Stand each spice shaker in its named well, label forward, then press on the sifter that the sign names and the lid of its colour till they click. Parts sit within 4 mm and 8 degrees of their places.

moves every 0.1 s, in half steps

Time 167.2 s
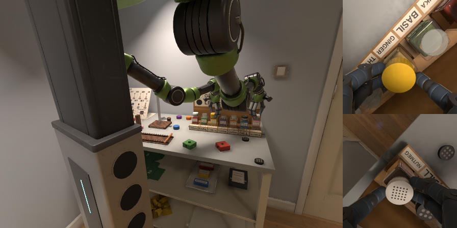C518 R631588484500600500410500456033t500473645i512522647m488523647e564541407 L571591511500600500473500596041t500529646i512470647m488471647e499541452

Lt500495499i500504499m500504499
Li500505499
Lt500496499i500504499m500503499
L497496499
L497486499
L497476499
L497476499
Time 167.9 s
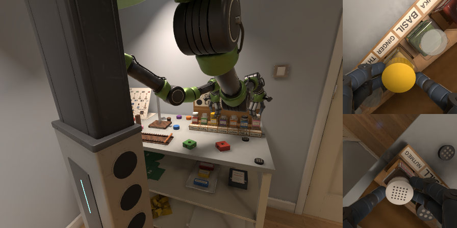C518 R632588484500600500410500456033t500473645i512522647m488523647e564541407 L571590511500600500473500596040t500529646i512471647m488471647e499541452

hold
L497490497
Lt500496499m500504499
Lt500495498i500505499
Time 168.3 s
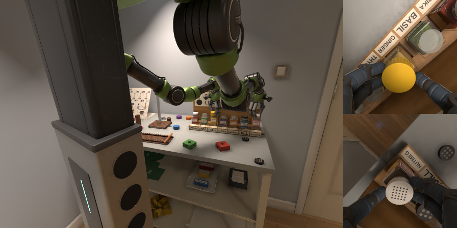C518 R631588484500600500410500456033t500473645i512522647m488523647e564541407 L571588511500600500473500596040t500529646i512471647m488471647e500541452

hold
R497504497 L496504500
R496514495 L495514498t500495499
R495522493t500502499i500498499m500498499 L495520498t500498500i500502500m500502500
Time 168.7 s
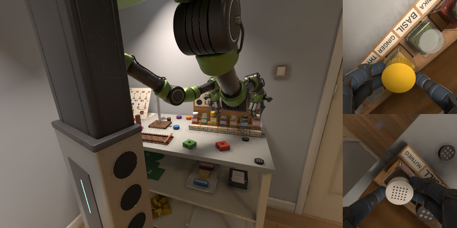C518 R631589484500600500410500456033t500473645i512522647m488523647e564541406 L571589511500600500473500596040t500528645i512471647m488471647e499541452

Rt500501500i500500501m500500501 L495516498t500500501i500500501m500501500
R496508495t500499500i500502500m500502500 L497508499t500501500i500498500m500498500
Rt500497500i500503500m500503500 Lt500502500i500497500m500497500
R497488497t500496500i500504499m500504499 L497488499t500504500i500496500m500496500
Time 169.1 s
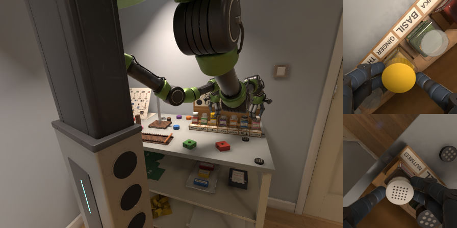C518 R631591484500600500410500456036t500471645i512524647m488525647e563542406 L571591511500600500473500596043t500530646i512469647m488470647e499542452

R497464499t500494500i500508500m500506500 L497464499t500506500i500496500m500495500
R486450502500498500500t500498500 L486450498500498500500
R464454503500494500500 L466456498500496500500
R433468506500490500500t500495500i500507500m500507500 L437470497500494500500t500503500i500497500m500497500
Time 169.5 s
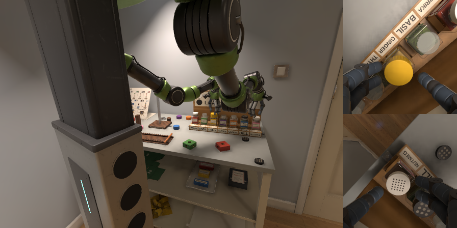C518 R630586484500600501411500455046t500467645i512531647m488530647e563542406 L570586511500600500472500596052t500535646i512466647m488466647e499542452

R406478509500488500500 L409478497499492498500
R386480514500484500500 L385480498499490498500t500502500
R369484516499482498500m500503500 L369482501500490500500
R360488516499480498500 L361486503502488499500
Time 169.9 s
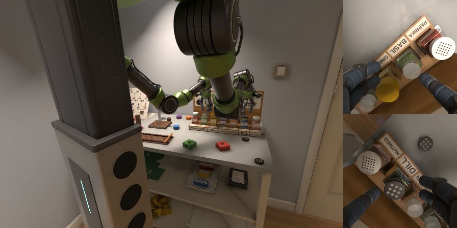C518 R613582486500600501415501448057t500462645i512536647m488536647e554549404 L553582511502600501467500594057t500538646i512463647m488464647e488553450

R359492517500480500500 L357490504502488499500
R359496517500480500500 L357494504502488499500
R359498517500480500500 L356496507500488500500
R357504518500480500500 L358496506500486500500
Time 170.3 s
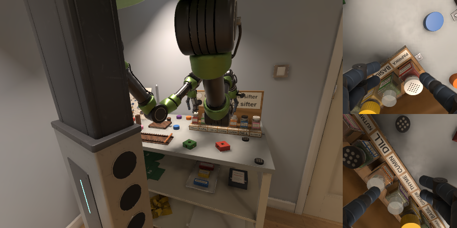C518 R589581489501600501421501438057t500462645i512536647m488537647e543555402 L529581512503600502461499592057t500538646i512463647m488464647e473563447

R357506518500480500500 L357498509502486499500
R358510521501480502500 L358498510502486499500
R359514523501480502500 L359500512502488499500
R363518526500480500500 L360500514502488499500
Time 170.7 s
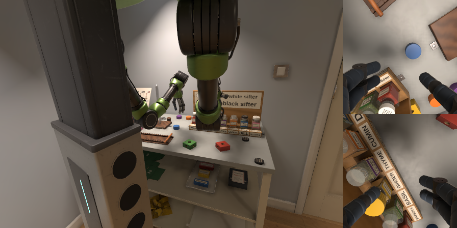C518 R566583493501600501429502429057t500462645i512536647m488537647e533559401 L506581514504600503454499589057t500538646i512463647m488463647e460569444

R364522528500480500500 L361502518502488499500
R365526531500480500500 L361502522502488499500
R368528537501480502500 L362502529502488499500
R370534542501480502500 L364502534502488499500
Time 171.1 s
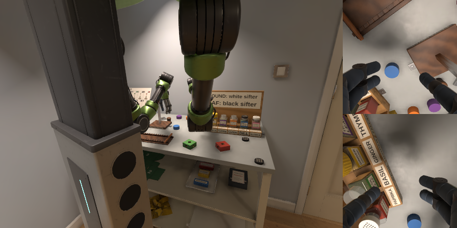C518 R543587498501600501438502422057t500462645i512536647m488537647e524559402 L483581518505600504448499585057t500538646i512463647m488463647e450573440

R372538548500480500500 L368502543502488499500
R378544554500478500500 L373502554502486499500
R385548562500478500500 L379502567502486499500
R395552569499480503500 L385504577500488500500
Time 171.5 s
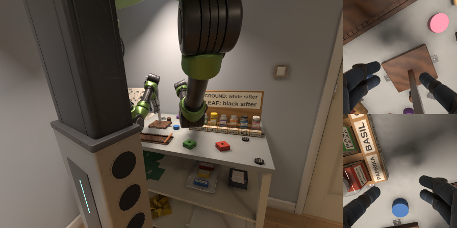C518 R522594507501600500448501415057t500462645i512536647m488537647e517555407 L461582527506600505442500581057t500538646i512463647m488463647e444573442

R404554571499482503500 L392504587498488501500
R419548564501484502500 L401506597499488503500
R434540553501486502500 L408506604499488503500
R452530539503490501500 L414510608499488503500
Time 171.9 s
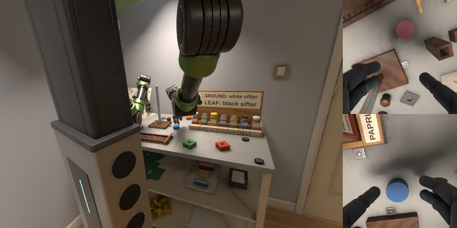C518 R509602518501600499455500411057t500462645i512536647m488537647e511545417 L446583541505600503437501577057t500538646i512463647m488463647e441570453

R468520527501492502500 L417514609497488503500
R480512515 L419520608497490503500
L418526606497490503500
L418538602499490503500
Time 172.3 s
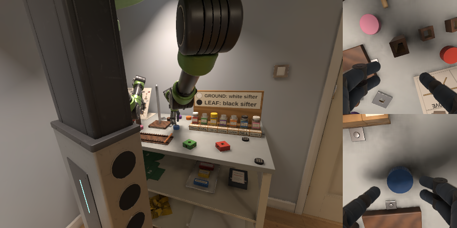C518 R503606523500600499459499409057t500462645i512536647m488537647e509539422 L430587561504600501432502573057t500538646i512463647m488463647e437562467

L417550594499490503500
L418560582500490504500
L423564567500492504500
L431562552500494504500
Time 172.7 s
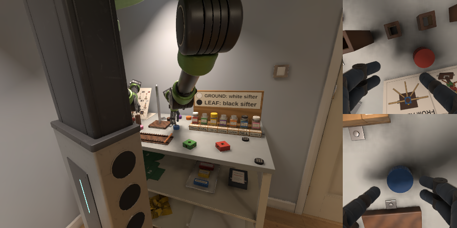C518 R503606523500600500459500409057t500462645i512536647m488537647e509539422 L416596576502600499427502569057t500538646i512463647m488463647e432554479

L443556539502494504500
L456544528
L469532518
L479520512
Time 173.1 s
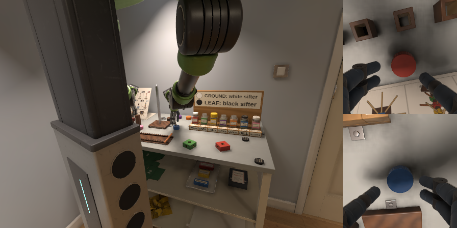C518 R503606523500600500459500409057t500462645i512536647m488537647e509539421 L407605582501600499426501567057t500538646i512463647m488463647e428548484

hold
hold
hold
hold
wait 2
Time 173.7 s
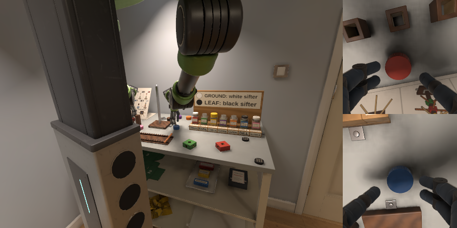C518 R503606523500600500459500409057t500462645i512536647m488537647e509539422 L406606583500600500426500567057t500538646i512463647m488463647e428548485

R502498495
L502496495
R504498494
hold
hold
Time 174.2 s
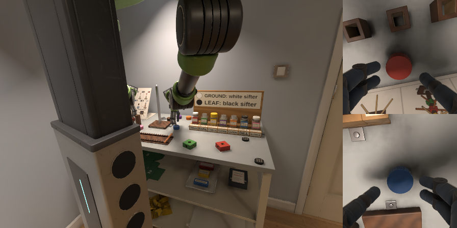C518 R504606523500600500459500409057t500462645i512536647m488537647e509540421 L406606583500600500426500567057t500538646i512463647m488463647e428548485

L501496497
hold
R500500496 L501498497
R500516496502500499500 L501516497
R500534496 L501534497501500502500
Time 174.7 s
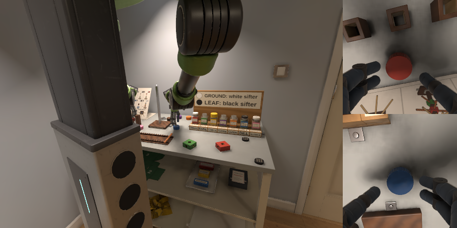C518 R504608523500600500459500409057t500462645i512536647m488537647e509540421 L406607583500600500426500567057t500538646i512463647m488463647e428548485

R498546496 L501546497
R499544498t500503500i500497500m500497500 L501544497t500497500i500504500m500504500
R499530498t500505500i500495500m500495500 L501530497t500495500i500505500m500505500
R500516496i500495500m500495500 L500516496t500495500i500505500m500505500
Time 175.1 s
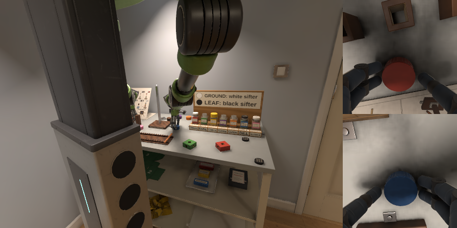C518 R504615523500600500459500409051t500465645i512534647m488534647e508537423 L406615583500600500426500567051t500535646i512467647m488467647e428547485

Rt500505500i500495500m500495500 Lt500495500i500506500m500506500
Rt500505500i500495500m500495500 Lt500495500i500506500m500506500
Rt500505500i500495500m500495500 Lt500495500i500506500m500506500
Rt500505500i500494500m500495500 Lt500495500i500506500m500506500
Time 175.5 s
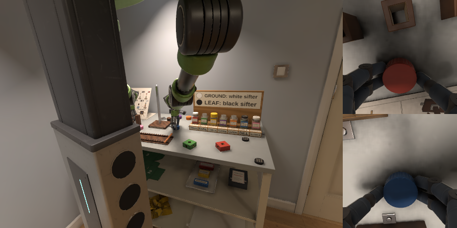C518 R504615523500600500459500409042t500470646i512529647m488529647e508536423 L407615583500600500426500567041t500530646i512472647m488472647e428547485

Rt500501500i500499500m500495500 Lt500499499i500502499m500502499
Rt500502499i500498499m500498499 Lt500495499i500504499m500503499
Rt500506499i500496499m500497499 Lt500493498i500504498m500504498
Ri500495499m500497499 Lm500504499
R500488496t500506499 L501488497i500505499
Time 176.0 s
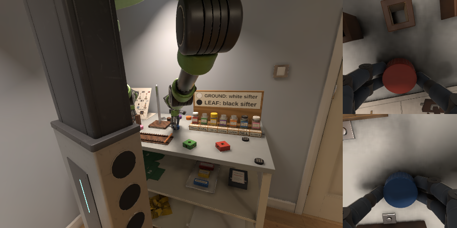C518 R504615523500600500459500409040t500471646i512528647m488528647e508536423 L406615583500600500426500567040t500529645i512472646m488473647e428547485

R500476496m500496499 L500476496m500505499
R500456496 L500456496
R502442495 L500442496
R502450495 L501450497
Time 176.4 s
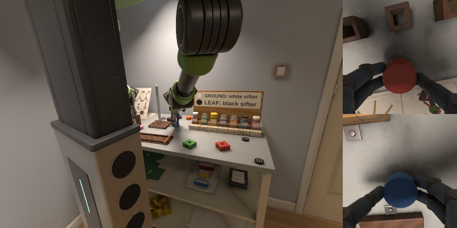C518 R503610523500600500459500409040t500471646i512528647m488528647e509539421 L406610583500600500426500567040t500529645i512472647m488473647e428548485

L501468497
hold
hold
hold
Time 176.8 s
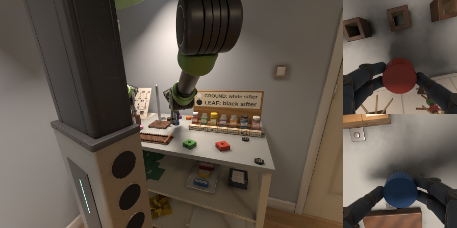C518 R504606523500600500459500409040t500471646i512528647m488528647e509540421 L407606583500600500426500567040t500529645i512472647m488473647e428548485

hold
R511490486500502500500 L516482491500502500500
R525482473500506500500 L536464486499506498500
R549468457500510500500 L559442480499510498500
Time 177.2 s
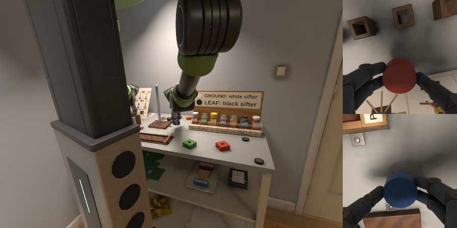C518 R506605521500600500458500409040t500471646i512528647m488528647e510542419 L410603582500600500427500568040t500529645i512472647m488473647e429549484

R567458444502514499500 L575426478499512498500
R584450432502518499500 L590414476499516498500
R594446426502522499500 L601408475498518496500
R605446427500524500500 L607406475497518497500
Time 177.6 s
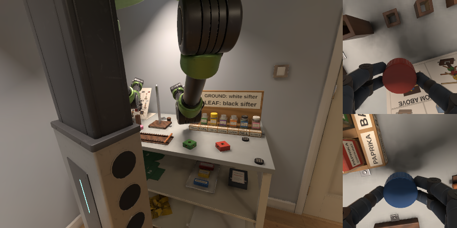C518 R517598512500600501450502413040t500471646i512528647m488528647e515553410 L422592579501600500432501574040t500529645i512472647m488473647e434552481

R610448432500524500500 L609406476497518497500
R617452439500522500500 L611408475497518497500
R622456444500522500500 L614412476497518497500
R627462450497522499500 L618418474497518497500
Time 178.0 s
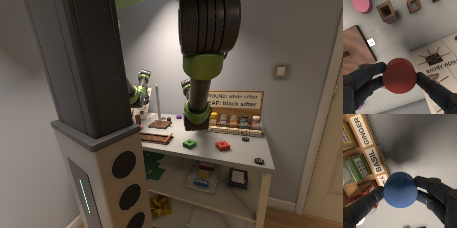C518 R539589501500600502438502422040t500471646i512528647m488528647e522558403 L443575575502600498441503581040t500529645i512472647m488473647e442551482

R629464456497524499500 L622426474497518497500
R631468464497524499500 L628436472497516499500
R632470468500524500500 L632446472498516501500
R635474473500522500500 L635460469498516501500
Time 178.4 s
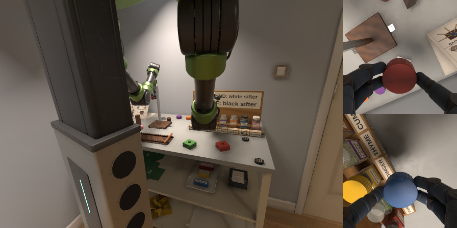C518 R558585496500600501429501430040t500471646i512528647m488528647e530558402 L461566572502600496448504585040t500529645i512472647m488473647e451548483

R636480477500522500500 L637470463498516501500
R638482480500522500500 L636480457499514503500
R638484485500522500500 L636492451499514503500
R639486487500522500500 L632502442499512503500
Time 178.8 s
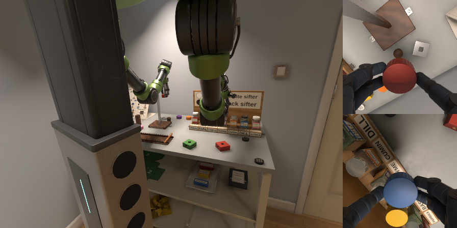C518 R581582492500600501420500439040t500471646i512528647m488528647e540555404 L484562565500600495456504590040t500529645i512472647m488473647e462546481

R637488489500522500500 L628512432501512502500
R629490491500520500500 L621520422503512501500
R619492491499518498500 L616526416502510499500
R600494493501516497500 L612530411502510499500
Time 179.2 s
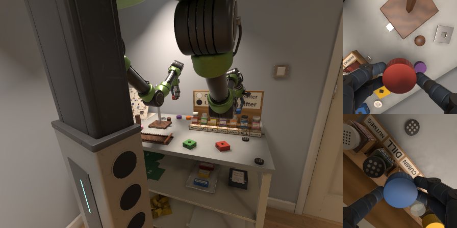C518 R605580491500600500413500450040t500471646i512528647m488528647e550548407 L507566552499600496463503593040t500529645i512472647m488473647e471548474

R583494494501514497500 L608534408502510499500
R561496495502510499500 L605540405502510499500
R544494496 L601540407504508498500
R524498496500504500500 L595542414504508498500
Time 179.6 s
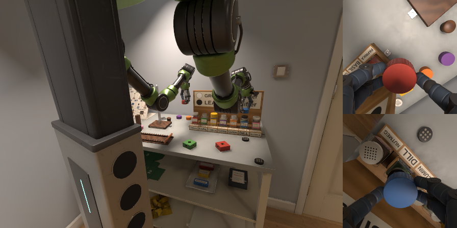C518 R615580491500600500411500455040t500471646i512528647m488528647e556543409 L523572539499600498467502594040t500529645i512472647m488473647e477552465

L586538423502508499500
L574534434
R497498499 L560528447500504500500
L546522460502504499500
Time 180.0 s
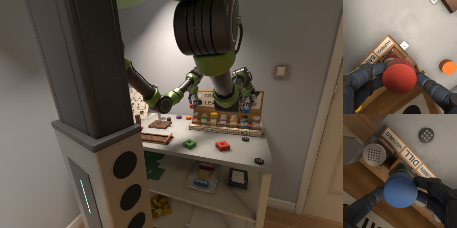C518 R616580491500600500410500456040t500471646i512528647m488528647e557542410 L537578527499600499471501596040t500529645i512472647m488473647e481554458

L533516470
L518508481
hold
hold
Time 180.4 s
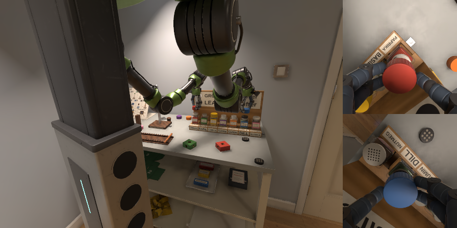C518 R616580491500600500410500456040t500471646i512528647m488528647e557542410 L541580524499600499472500596040t500529645i512472647m488473647e483554456

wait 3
R497498499 L498498501
L496500502
hold
R497500499
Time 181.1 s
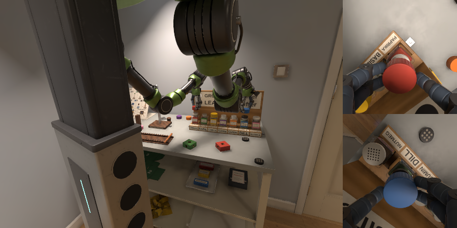C518 R616580491500600500410500456040t500471646i512528647m488528647e557542410 L541580524499600499472500596040t500529645i512472647m488473647e483554456

hold
hold
R499512498502500499500 L497510499
R499524498 L497522499
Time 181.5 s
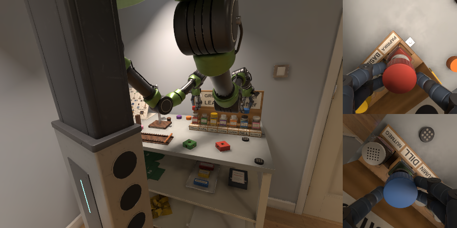C518 R616581491500600501410500456040t500471646i512528647m488528647e557542410 L540581524499600499472500596040t500529645i512472647m488473647e483554456

R499532498 L497530499
R499530498 L497530499
R497528499 L497530499
R497528499 L499530498
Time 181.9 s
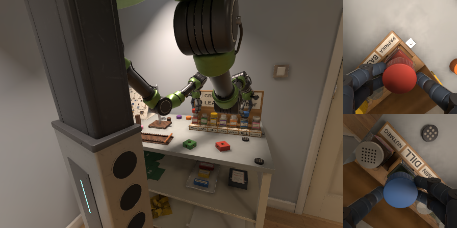C518 R616587491500600501410501456040t500471646i512528647m488528647e556544409 L540586525499600499472500596040t500529645i512472647m488473647e481555455

R497520499 L499520498
L499510498
hold
R498498496
hold
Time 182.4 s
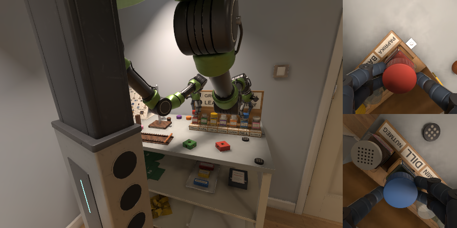C518 R616589491500600501410501456040t500471646i512528647m488528647e556544409 L540589525499600499472500596040t500529645i512472647m488473647e481556455

hold
R499508498 L499508498
R499516498t500504499i500496499m500497500 L499516498t500496499i500504499m500504499
R499518498t500501500i500499500m500499500 L499518498t500499500i500501500m500501500
Rt500499500i500501500m500501500 L497512499t500501500i500499500m500499500
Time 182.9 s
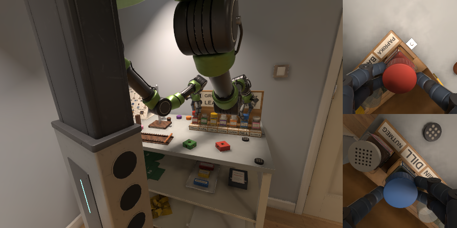C518 R616591491500600501410501456040t500471646i512528647m488528647e556544408 L540591525499600499472500596040t500530645i512472647m488473647e481556455

Rt500498500i500502500m500502500 Lt500502500i500498500m500498500
R498496496t500497500i500503500m500503500 L497496497t500503500i500496500m500496500
R497474497t500496500i500504500m500504500 L498474496t500504500i500495500m500495500
R491452495t500495500i500505500m500505500 L501452493t500504500i500495500m500494500
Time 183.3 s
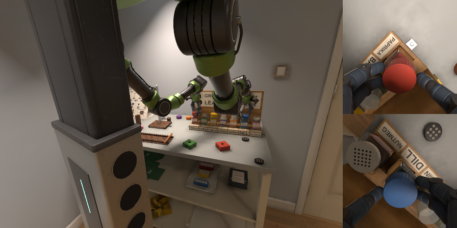C518 R616591491500600501410501456046t500468646i512531647m488531647e556544408 L540591525499600499472500596047t500533645i512469647m488469647e480556454

R467452484 L509454465m500496500
R442474469498500501500 L516474438
R443498471 L514498439t500501500
R465510480 L509512461502500499500
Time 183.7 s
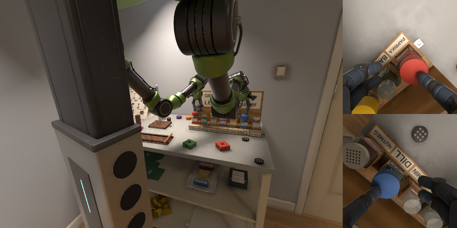C518 R611585488500600501410501456053t500464646i512535647m488534647e552549405 L542585519500600500472500596053t500535645i512466647m488465647e481557452

R488524492 L502526486
R497538499 L501538497
R499546498 L500544500
R497554499 L499552498
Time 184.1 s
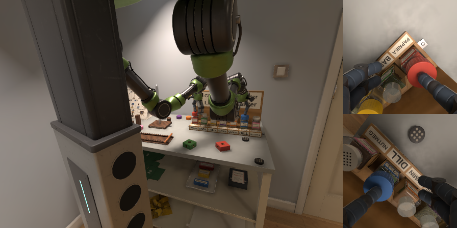C518 R608587487502600502410502456052t500465645i512535647m488534647e551550404 L543587516500600502472498596053t500535644i512465647m488465647e481558450

R497554499 L500552500t500501502
R499548498 L500546500
R499530498t500498502 L500528500t500502503
R500510500 L501508502
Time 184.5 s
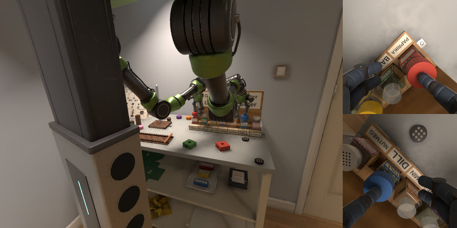C518 R608588487505600504410506456053t500465644i512535647m488534647e550551404 L543588516500600506472494596053t500535644i512465647m488465647e481558449

R500492500t500498503 L499492503t500502503
R505480502 L497480508t500502503
R531482515 L489482533t500503502
R556486523 L478486560
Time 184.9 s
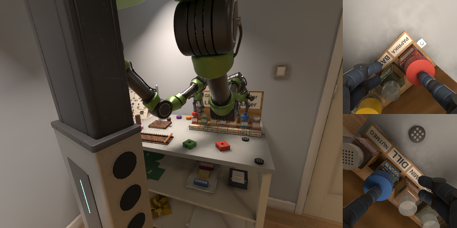C518 R608586488502600501410502456053t500464646i512535647m488534647e552549406 L543586517499600502472498596054t500536647i512465647m488465647e482557451

R554496522 L477496556t500500499
R530508513t500501499 L486510532t500499499
R508526503 L493526510t500499499
R499534498t500505499i500496500m500496500 L497536499t500495499i500504500m500504500
